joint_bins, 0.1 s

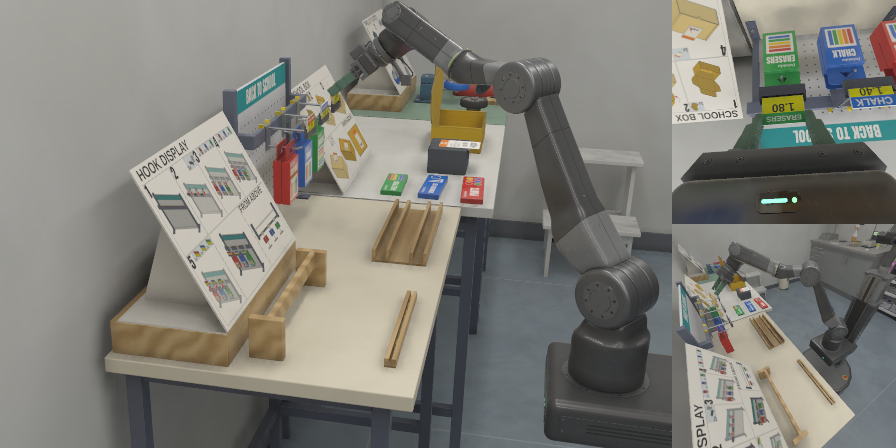R joints 34 41 26 28 71 -35, 704 -384 1109, 77 2 -64, -3 100 0, 59. Torso joints 251. Base. Camera 243 1537 1508, 22 -91 -35, -97 -24 1

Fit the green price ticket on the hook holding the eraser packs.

128 128 130 128 126 127 122 128 128 128 128
